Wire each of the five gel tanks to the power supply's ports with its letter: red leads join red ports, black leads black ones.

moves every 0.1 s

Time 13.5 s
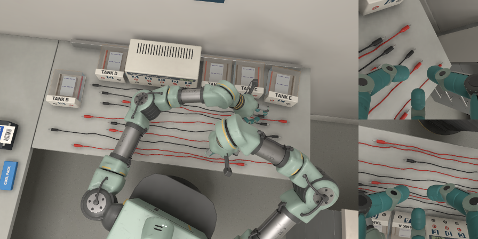C575 R534727289500600500410500544025t500479646i518510646m482510646e591689255 L577756326569572493571430492025t500521647i518490647m482490647e470736326

hold
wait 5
L498498499
hold
hold
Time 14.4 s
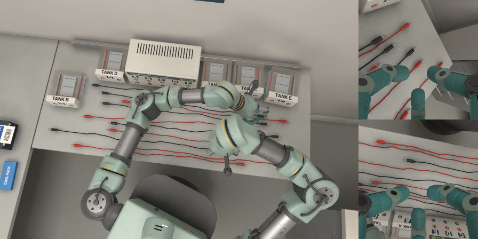C575 R534727289500600500410500544025t500479646i518510646m482510646e591689255 L577757326569572492572431492025t500521647i518490647m482490647e470736326

L498499500
hold
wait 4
R499500498500498501500
R498500498499497502500
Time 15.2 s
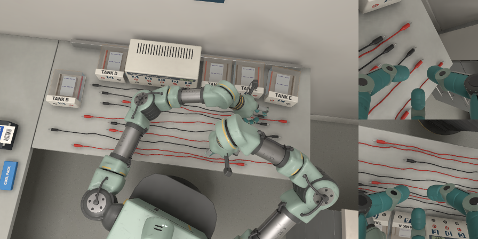C575 R534727289500600500410500544025t500479646i518510646m482510646e591689255 L577757326569572492572431492025t500521647i518490647m482490647e470736326

R497501497499494504500
R496502497498492505500e505504498
R495503497498490507500e507505497
R494504496498488509500e508506496
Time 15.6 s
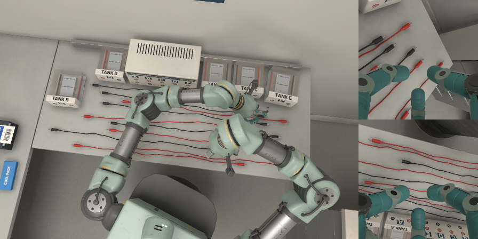C575 R533728288495600498407497537025t500479646i518510646m482510646e592690255 L577757326569572492572431492025t500521647i518490647m482490647e470736326

R493504495498486511500e510509496 L499498498
R492504495498484513500e511511495
R490503494498483515500e512513495
R488503494499482518500e513514494
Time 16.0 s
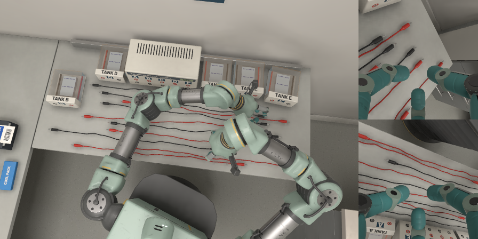C575 R530729287484599494404486523025t500479646i518510646m482510646e595693254 L577757326569572492572431492025t500521647i518490647m482490647e470736326

R486501493500481521500e514515493
R485499493501480523500e515515491
R484497493502480525500e515516491
R483494493504480528500e516518490
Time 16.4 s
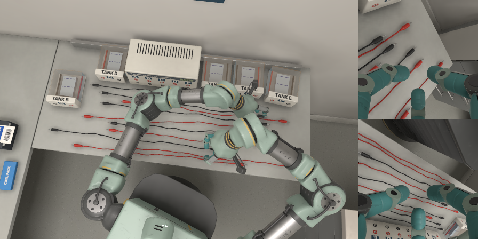C575 R527730285467594489406467506025t500479646i518510646m482510646e599697251 L577757326569572492572431492025t500521647i518490647m482490647e470736326

R482490494506481530500e517519489
R481487496507483533500e518520487
R482482498509485535500e517520487
R483477501511488537500e518522485
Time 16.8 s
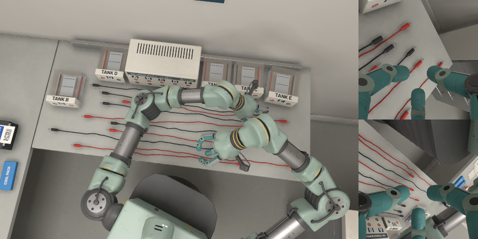C575 R520726283439577484424437483025t500479646i518510646m482510646e605702247 L577757326569572493572431492025t500521647i518490647m482490647e470736326

R486472504513491539500e518523484
R490468508515496540500e518525483
R495464514517500540500e519525480
R502461520518506540500e518524479
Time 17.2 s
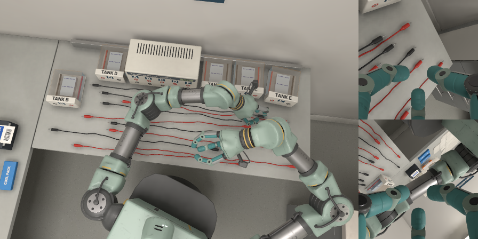C575 R516718285416553486452417470025t500479646i518510646m482510646e610708242 L577757326569572492572431492025t500521647i518490647m482490647e470736326

R509459526519511539500e517526479
R518459532519517538500e517527477
R528461539518522536500e516526476
R540466545517528533500e515526475
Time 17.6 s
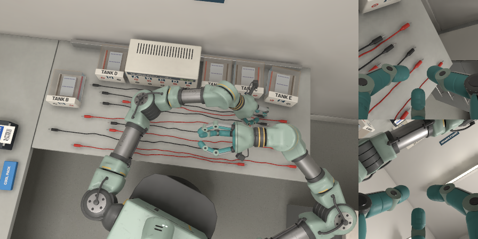C575 R519704295401512506487412455025t500479646i518510646m482510646e616715235 L577757326569572493572431492025t500521647i518490647m482490647e470736326

R551473550515533529500e514526474
R562482553512538525500e513524473
R572494554508542520500e513523470 Le501501499
R581508553504545515500e512522470
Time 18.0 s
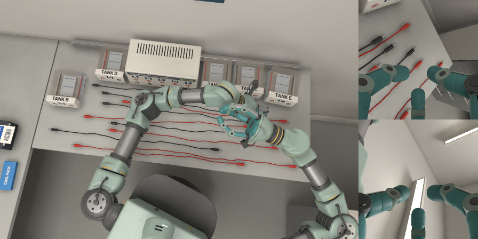C575 R536696312410481540494416446025t500479646i518510646m482510646e620722227 L577757326569572493572431492025t500521647i518490647m482490647e470736326

R589523550499546509500e511522468
R594537544493547504500e509521469
R597550538488546500500e508518470
R596559530484544495500
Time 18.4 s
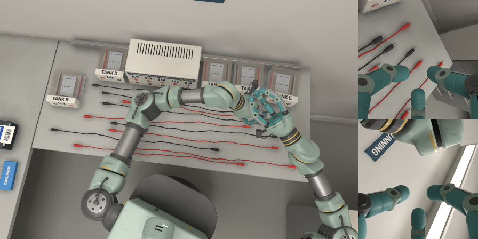C575 R565704328440477577476414455025t500479646i518510646m482510646e623728217 L577757326569572492572431492025t500521647i518490647m482490647e470736326

R592564524480540490500
R586565518477536485500e502511486
R577562514475531482500e501506494
R566558510473525479500e499508503 L498499500
